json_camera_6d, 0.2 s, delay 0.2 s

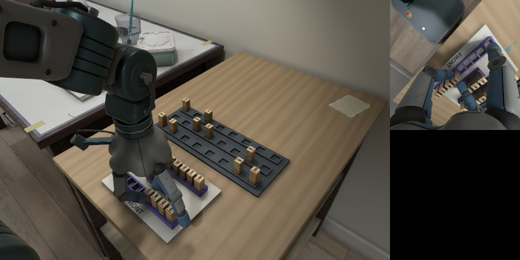R -92 118 549, 3 76 65, 68 -49 55, 19, tips 0 -18 157, 99 0 155, 0 19 157, -99 0 155. Base. Camera 499, -3 -76 -65
{"arm": {"position": [-0.092, 0.118, 0.549], "rotation": [-0.732, -0.426, 0.532, 0.681, -0.487, 0.547], "gripper": 0.019, "thumb": [0.000, -0.018, 0.157], "index": [0.099, 0.000, 0.155], "middle": [0.000, 0.019, 0.157], "ring": [-0.099, 0.000, 0.155]}, "base": [0.000, 0.000, 0.000]}

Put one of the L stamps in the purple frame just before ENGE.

{"arm": {"position": [-0.086, 0.089, 0.543], "rotation": [-0.830, -0.344, 0.439, 0.557, -0.549, 0.623], "gripper": 0.021, "thumb": [0.000, -0.020, 0.158], "index": [0.122, 0.000, 0.140], "middle": [0.000, 0.019, 0.157], "ring": [-0.122, 0.000, 0.140]}, "base": [0.000, 0.000, 0.000]}
